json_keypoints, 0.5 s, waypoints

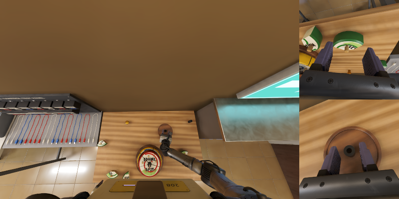R 268 -149 909, 78 -15 -61, -18 -98 0, 42. L -113 325 962, 29 -12 -95, 38 92 0, 64. Base. Head 0 69. Camera 216 0 1878, 36 0 -93, 0 -100 0
{"right": {"points": [174.7, -131.4, 982.8, 273.5, -118.6, 909.1, 262.1, -179.4, 909.2]}, "left": {"points": [-147.0, 338.9, 1076.1, -96.6, 363.7, 962.0, -128.5, 286.1, 962.0]}, "base": [0.0, 0.0, 0.000], "head": [-0.001, 1.200]}

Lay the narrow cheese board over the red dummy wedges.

{"right": {"points": [185.5, -133.3, 970.4, 279.9, -141.0, 896.1, 276.2, -160.9, 896.1]}, "left": {"points": [-146.4, 338.7, 1076.0, -96.3, 363.8, 961.9, -128.1, 286.0, 961.8]}, "base": [0.0, -0.1, 0.000], "head": [-0.003, 1.200]}
